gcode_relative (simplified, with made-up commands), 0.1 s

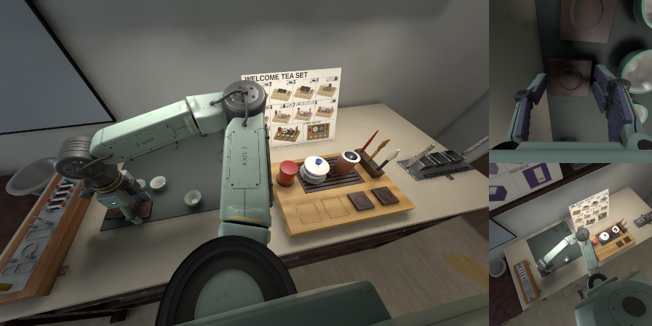R 518 275 29, 0 0 -100, 100 1 0, 67. Base. Head -11 50. Camera 232 -15 529, 63 -12 -77, -19 -98 0

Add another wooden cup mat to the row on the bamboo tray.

G91 G1 X-0.2 Y0.0 Z0.5 A-0.1 B-0.5 C0.0 S52.4
